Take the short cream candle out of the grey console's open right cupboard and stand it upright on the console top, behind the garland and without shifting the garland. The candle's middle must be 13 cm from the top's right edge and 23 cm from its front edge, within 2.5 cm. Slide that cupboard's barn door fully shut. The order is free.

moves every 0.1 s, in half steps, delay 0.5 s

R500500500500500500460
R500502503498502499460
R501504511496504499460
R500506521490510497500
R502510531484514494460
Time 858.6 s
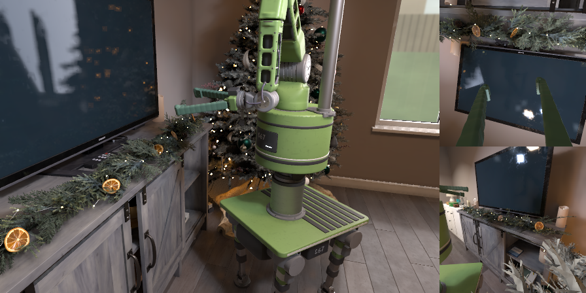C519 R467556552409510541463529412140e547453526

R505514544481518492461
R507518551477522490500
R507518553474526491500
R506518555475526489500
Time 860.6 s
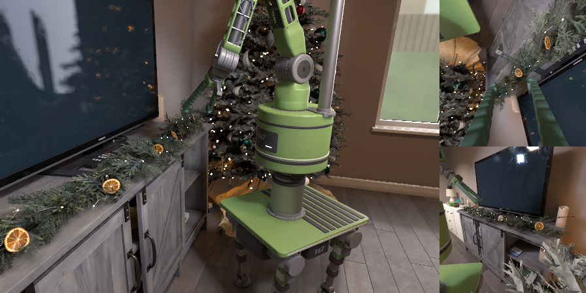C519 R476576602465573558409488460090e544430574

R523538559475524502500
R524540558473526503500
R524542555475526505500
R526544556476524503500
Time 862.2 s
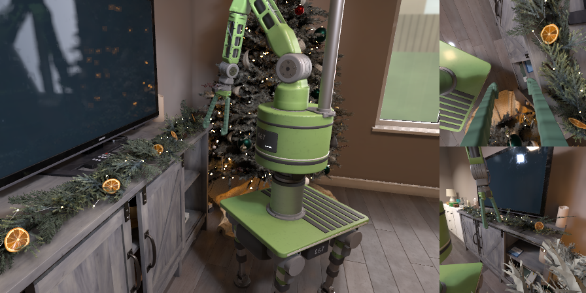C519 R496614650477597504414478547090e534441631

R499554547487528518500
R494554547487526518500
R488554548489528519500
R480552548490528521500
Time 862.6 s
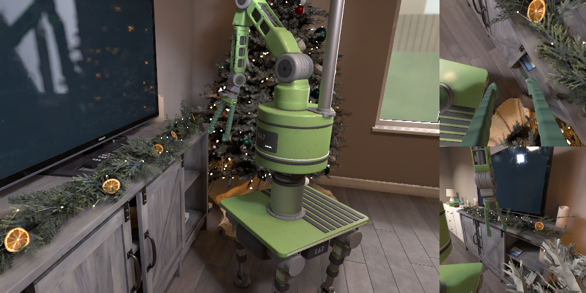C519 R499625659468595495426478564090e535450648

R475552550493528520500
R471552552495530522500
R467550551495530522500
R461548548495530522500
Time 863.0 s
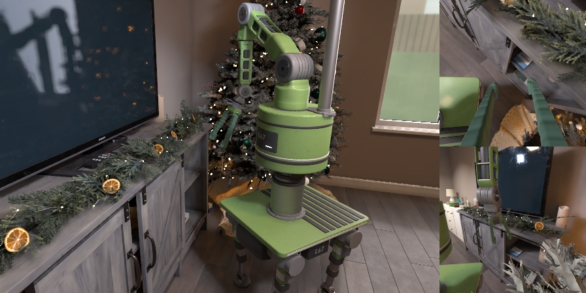C519 R498639671452587493447478582090e540470671

R457546550496530523500
R454544550498530524500
R453542549499530523500
R450540549499530523500
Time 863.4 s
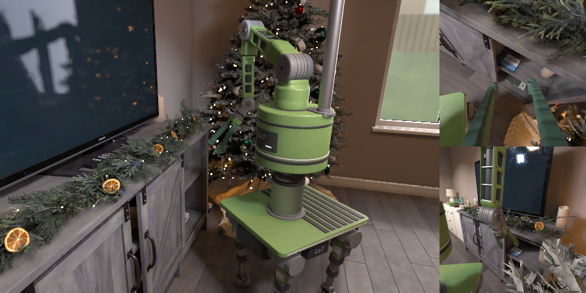C519 R492649680439579498467477591090e542485680

R447538549499530523500
R447536549498528524500
R448534548498528524500
R448532548500530524500
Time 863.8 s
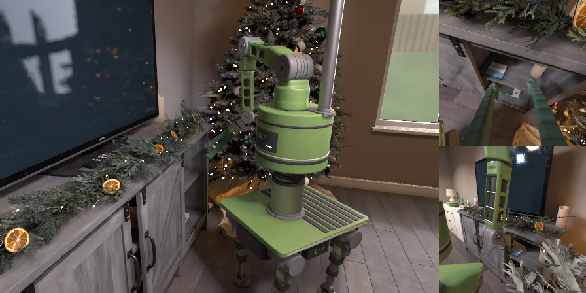C519 R481660693426566512495477597090e540509687

R447530547500530524500
R447528547500530524500
R448526548499530523500
R448524545498528524500
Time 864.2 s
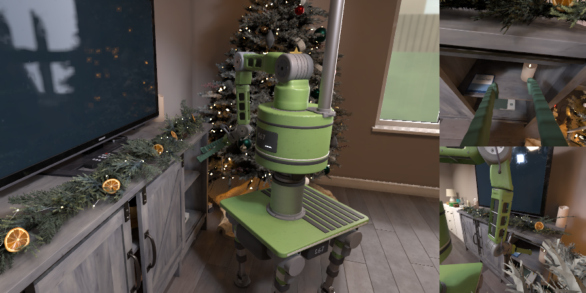C519 R471668703420555525517481597090e536524687

R449518544500528524500
R457514537500526521500
R462510528500520518500
R473506519500514513500
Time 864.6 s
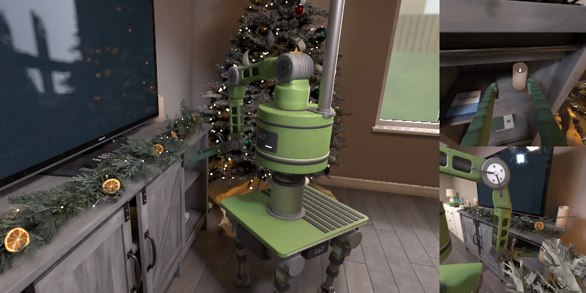C519 R458675715419539544543488590090e526547679

R482502511501510508500
R490500505
hold
hold
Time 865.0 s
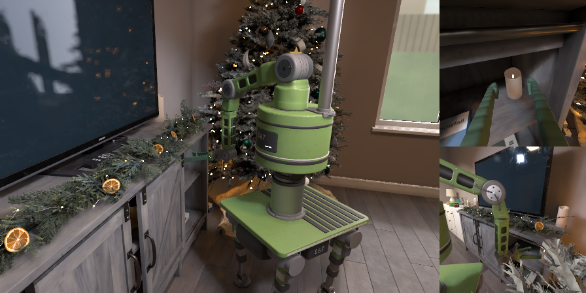C519 R449679724422525558559498581090e520562669

hold
R498500499
R497500500
R489502506
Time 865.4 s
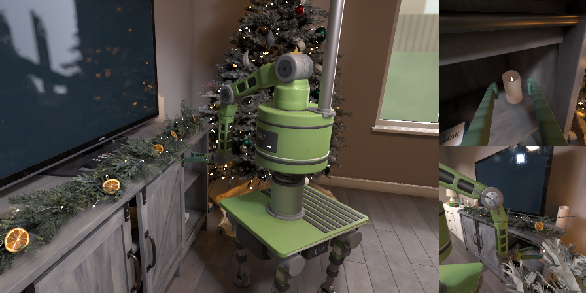C519 R447679726424522561563500578090e518566666

R480504514
R465506523
R454506532
R448506539
R448508539
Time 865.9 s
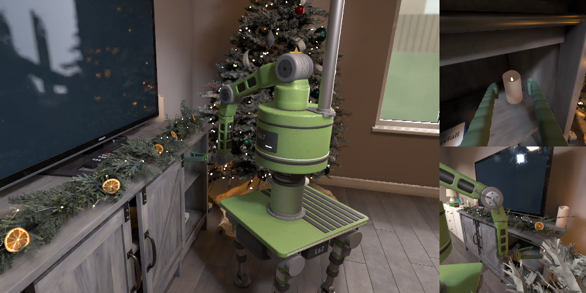C519 R446679726424522561563500578090e518566665

R453508536
R460508531
R467504527
R476502519
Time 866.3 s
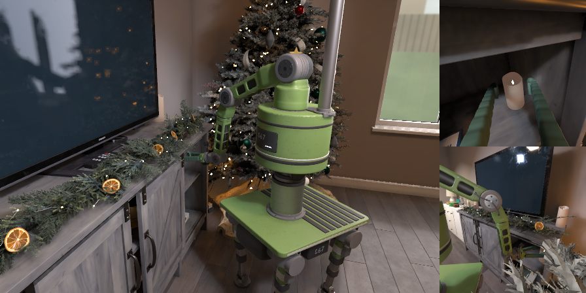C519 R438680732424522561562500578090e518569663

R485502514
R492502509
R497502503
hold
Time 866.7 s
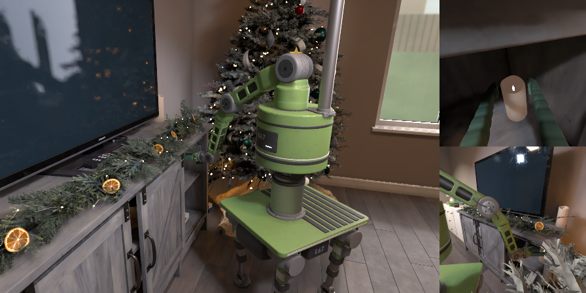C519 R428682740424522561562500578090e519576659

R500500500500500500460
R500500500500500500460
R500500500500500500460
hold
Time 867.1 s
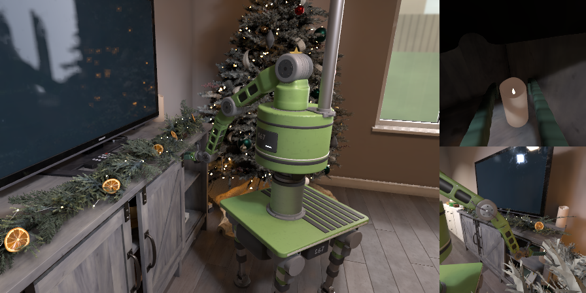C519 R425683742424522561563500578090e520580657

R500500500500500500460
R500500500500500500460
R500500500500500500490
R500500500500500500490
R500500500500500500490
hold
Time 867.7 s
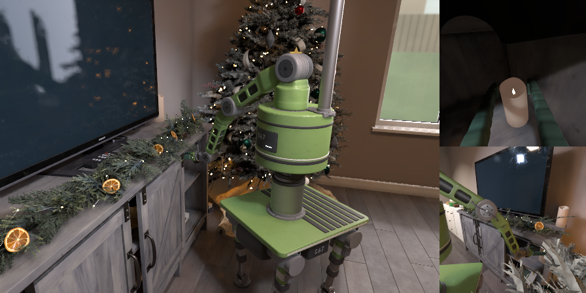C519 R425683742424522561563500578079e520581657

hold
hold
hold
hold
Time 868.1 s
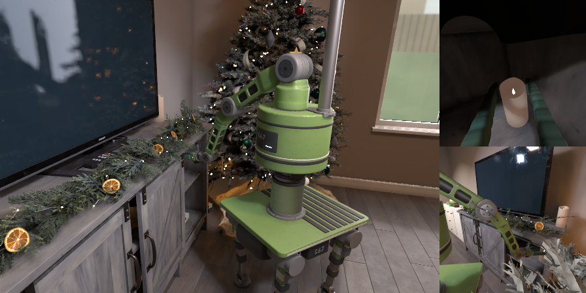C519 R425683742424522561563500578077e520580657

R503496497
R508492494
R516486487
R525480480
R540478469
R554478459
R563480451
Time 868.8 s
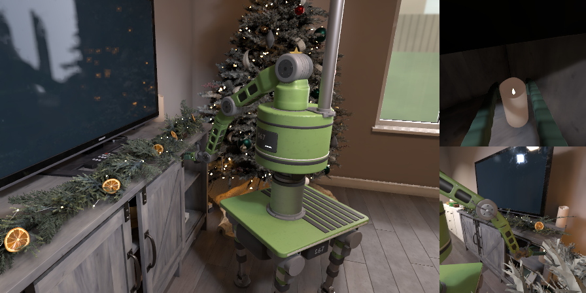C519 R426682741424523561563500578077e520579658

R570480449
R577476450500498500500
R581470451
R583462455502498501500
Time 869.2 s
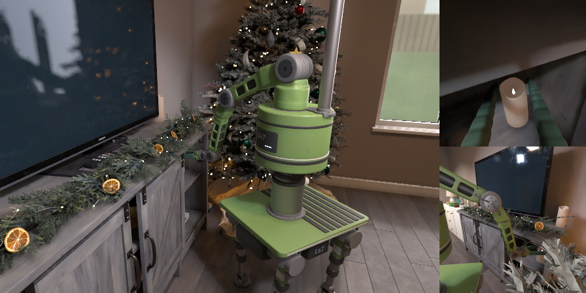C519 R433679736424523561563500578077e517570662

R588458459503498500500
R588454462501496498500
R587450464
R584446467
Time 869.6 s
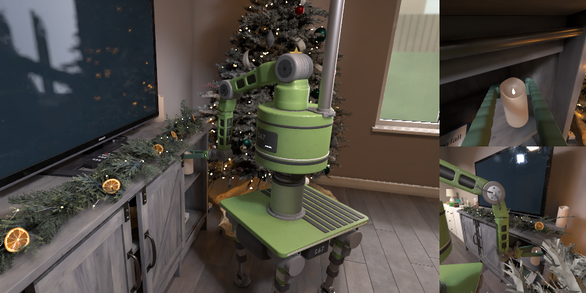C519 R452673723424524560562500578077e518557669

R583442468503500500500
R579436470
R573430473500498500500
R565422477
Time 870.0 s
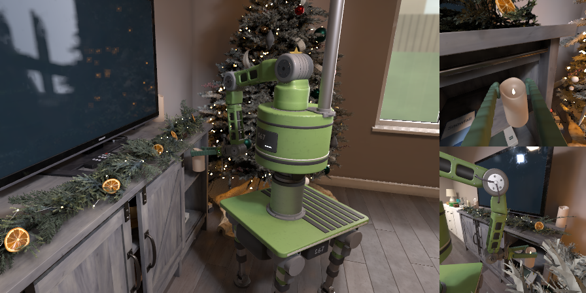C519 R469664715424526559561499579077e523549676

R557414480502498501500
R544406482
R535400487502496501500
R521396494
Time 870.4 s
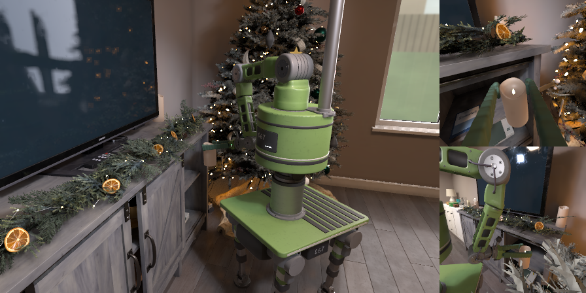C519 R487651708424527560561498579077e535540685

R511394499503494503500
R500394506503494503500
R495392512503494503500
R487394515504494501500
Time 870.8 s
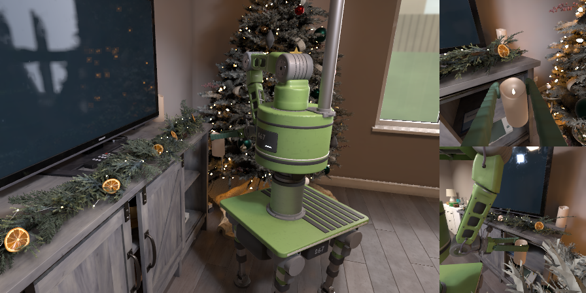C519 R499632704424528559561498579077e548524692

R479394519506492502500
R472396523505492504500
R468400525503492503500
R462404528503492503500
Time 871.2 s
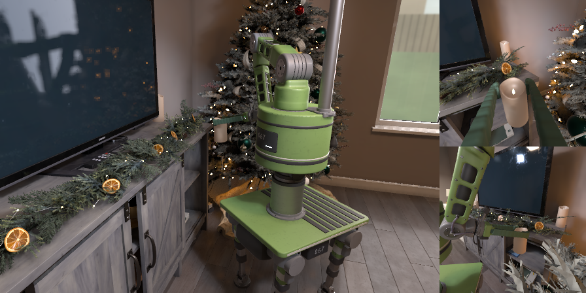C519 R501609704422527556558498582077e557499691

R454408532503492503500
R446416535502490504500
R438422539502490504500
R431432541502490504500
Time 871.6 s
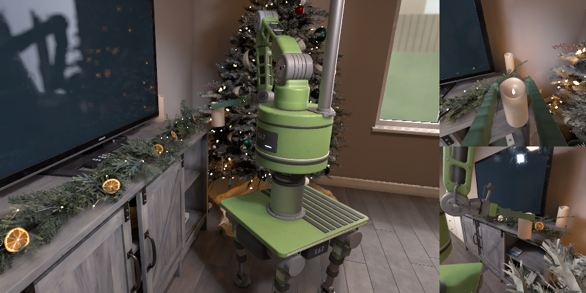C519 R496586709418525552553497585077e560473680

R422442538500488503500
R415454538500488503500
R408464537500488503500
R403476536499488502500
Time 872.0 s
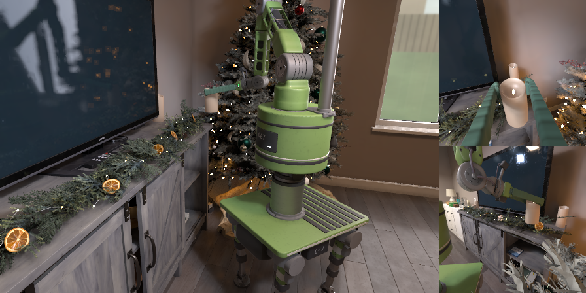C519 R485566716414523546546497589077e560454665

R402486534499488502500
R402498534499488502500
R402510534499488502500
R408524534499488502500
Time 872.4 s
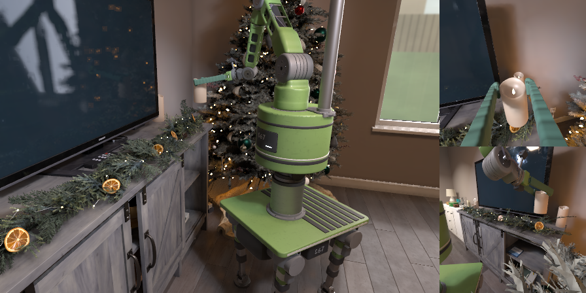C519 R467555724410522537537497593077e556448658

R416538533498490499500
R429546531498492499500
R444546526500492500500
R464538517
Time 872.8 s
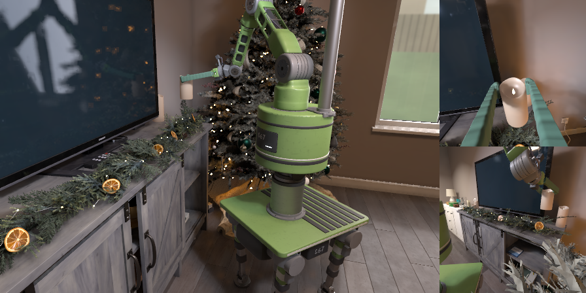C519 R444553732406521527527499596077e548454661

R481528510500498500500
R492514503
hold
hold
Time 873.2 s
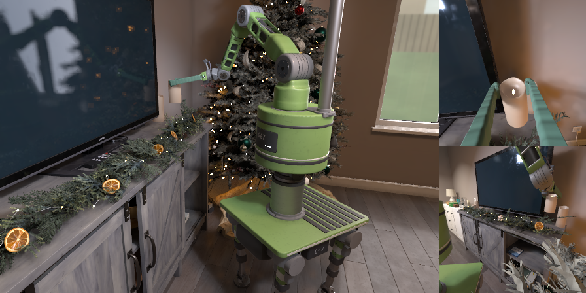C519 R425562740404522517518500598077e537472670

hold
R502514501
R500530500
R500552500501500498500
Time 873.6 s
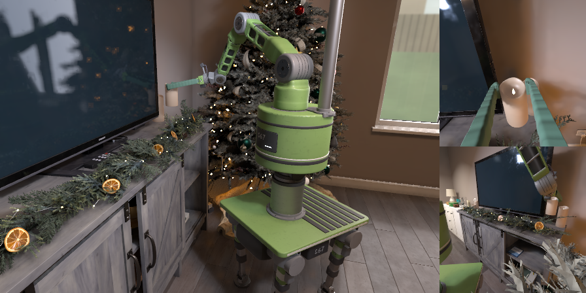C519 R422566741404522516517500599077e535476672

R498568499
R497576497501500496500
R494576498501500493500
R494570495502500491500
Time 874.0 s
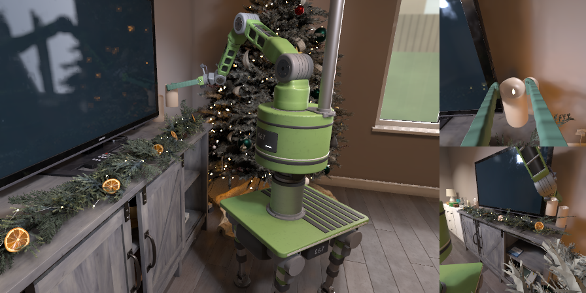C519 R423568741404522516517500599077e535477672

R495560496502502494500
R497546497501502496500
R498532499
R498516499
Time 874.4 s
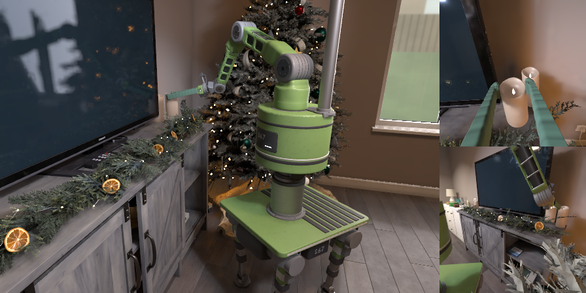C519 R422583741404524516516499599077e532486676

R500508500501500498515
R500502500
hold
hold
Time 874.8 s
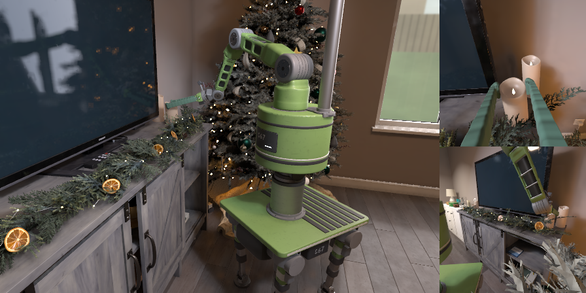C519 R421595741405528517517497599077e529495678

hold
hold
hold
hold
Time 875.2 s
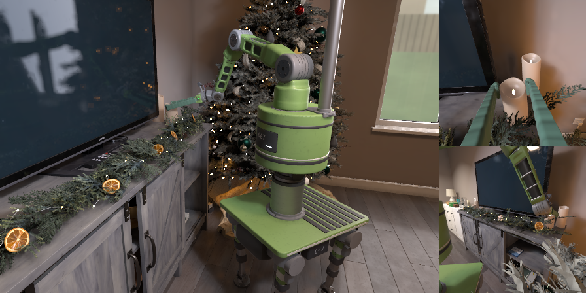C519 R421597741406528517517496599085e529497678

R503492500499500502500
R508482499497500503500
R516466500498500506500
R524452500499500507500
R535438499498500506500
R544428495
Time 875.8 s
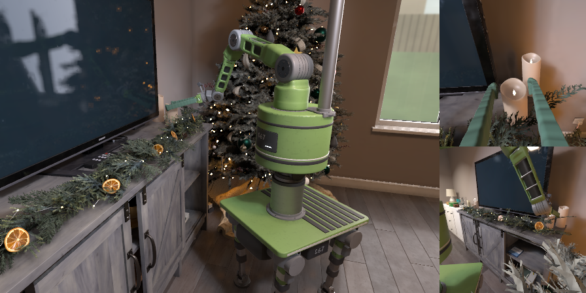C519 R420597741406528517517496599092e529496678

R551430486
R562442477498500496500
R570460465498500487500
R574480450497500485500
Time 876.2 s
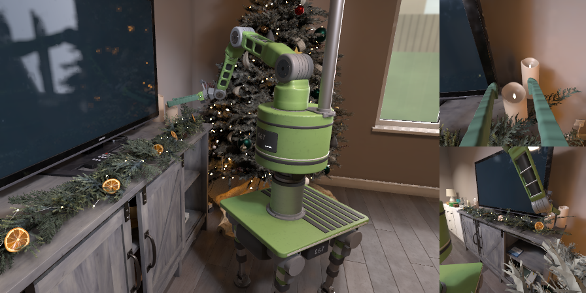C519 R424590740405525517517498598092e531492678

R575502440497500485500
R575520435497500482500
R573530431496498483500
R571538427496498486500
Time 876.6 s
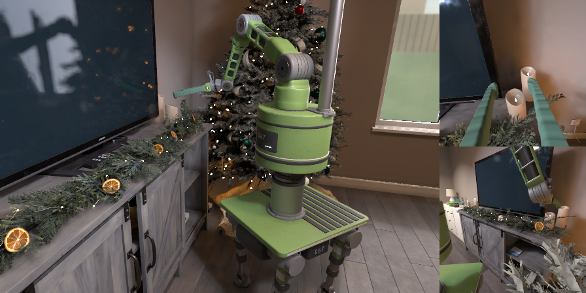C519 R436576738405525518518500598092e539476674

R570544428496498486500
R565546427496498486500
R561548426496498489500
R558554426496498489500
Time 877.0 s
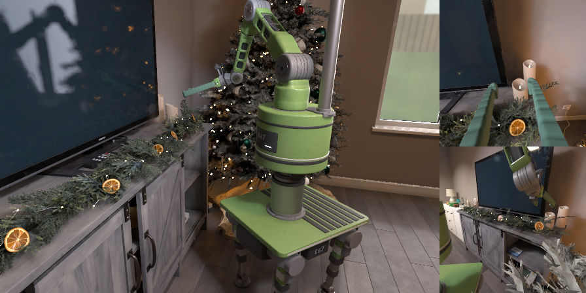C519 R452575725409537519520499598092e547460667

R555558426495496488500
R553560427494496489500
R545564426494498489500
R540566426495498488500
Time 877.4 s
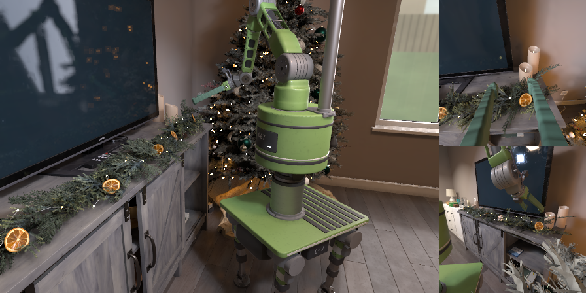C519 R469584707413547518520499598092e553455664

R534568424495496488500
R526570424495496490467
R516574424494496492500
R507574421492496491500
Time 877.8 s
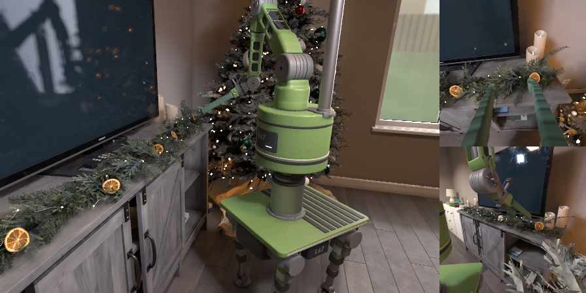C519 R480595693416553515518500598092e554457666

R501572422495496490500
R494572421495496490500
R487572423495496490500
R483570422497496492500
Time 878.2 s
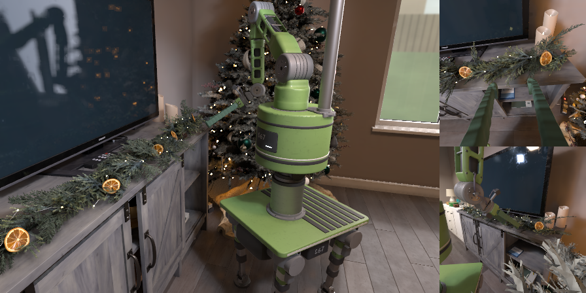C519 R488612674421560512517503599092e549469674

R480568422497496492500
R477566419497496492500
R474562417499498492500
R472558416499498492500
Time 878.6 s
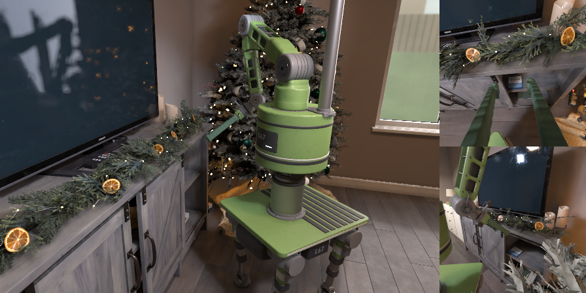C519 R488626659424565508515506599081e539480677

R471552414498498493500
R469548413500500494500
R469546410501500496500
R468542409
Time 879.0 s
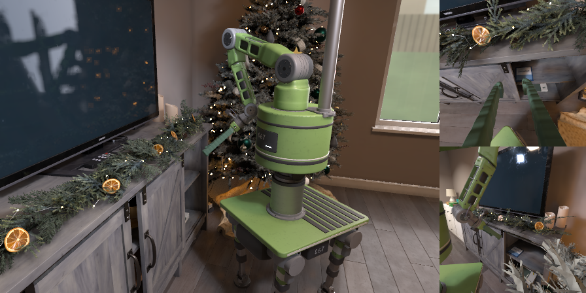C519 R483644639429570503512508599059e510501665

R469540407501500498500
R469540405501498498500
R470538406
R472538407503500500500
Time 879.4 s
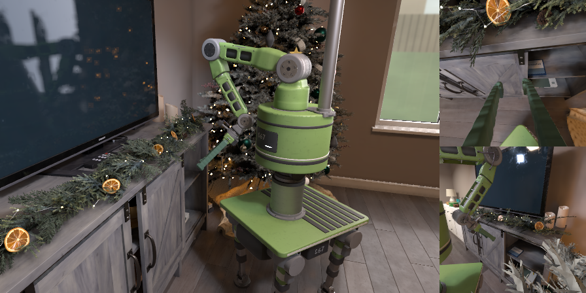C519 R476655620432574502511507599059e487513635

R472538404
R476538403503502500500
R476536405503504500500
R477538404503504500500
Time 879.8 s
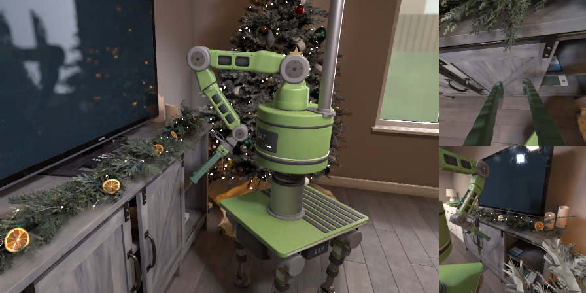C519 R469665599433574502511506599059e477520596

R476538405503504503500
R476538405503504503500
R476540405502506501500
R470542409502506501500
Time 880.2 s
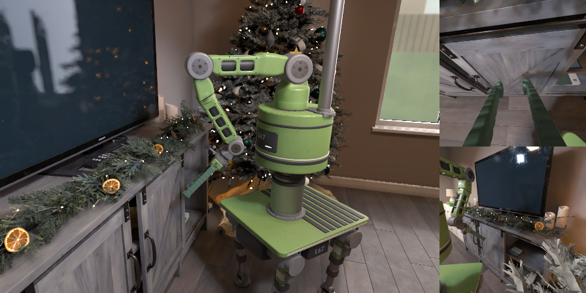C519 R464672581433574504511505599059e480524567

R468548414502508501500
R466552420502508501500
R466548432502506501500
R468542449500506500500
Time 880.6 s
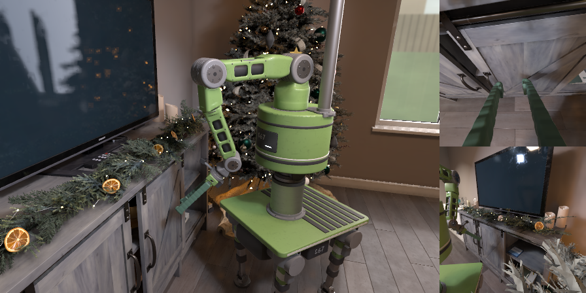C519 R458682557432572509516502599059e496530533

R475532468500504500500
R482522482500502500500
R492512491
R497502497
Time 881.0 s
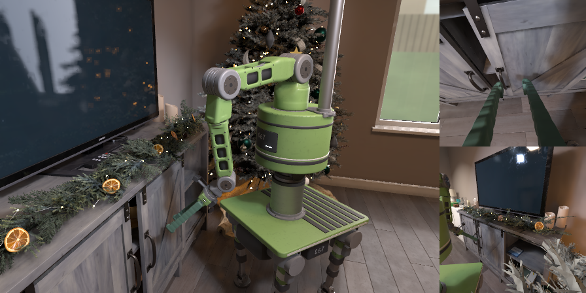C519 R451693538431571515522501598059e506540522

hold
hold
R493508502
R483516504
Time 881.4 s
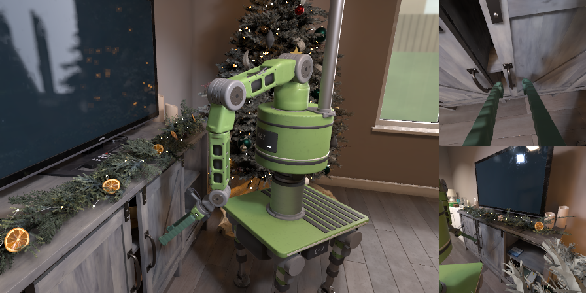C519 R446700531431570518525500597059e508546521

R471528506
R462540507
R458544506
R459540507
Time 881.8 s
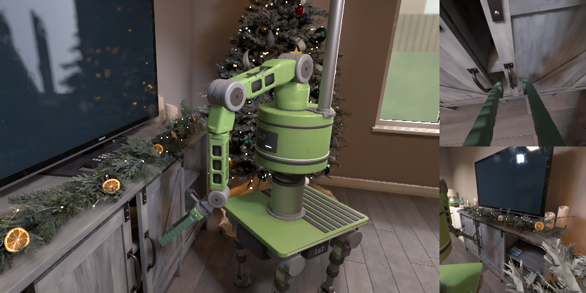C519 R446700531431571518525500597059e507545522

R468534507
R476526506
R485516503
R490508502
